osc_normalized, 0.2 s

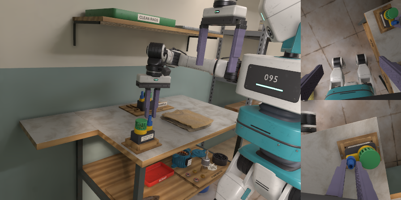R 452 -279 130, 0 0 -100, 99 -12 0, 20. L 369 -51 371, 0 0 -100, 0 -100 0, 128. Base. Camera 862 453 431, -47 -84 -27, -88 46 9

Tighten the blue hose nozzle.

[0.000, 0.000, 0.000, 0.000, 0.000, 0.615, 0.69, 0.000, 0.000, 0.000, 0.000, 0.000, 0.000, -1.00, 0.000, 0.000, 0.000]
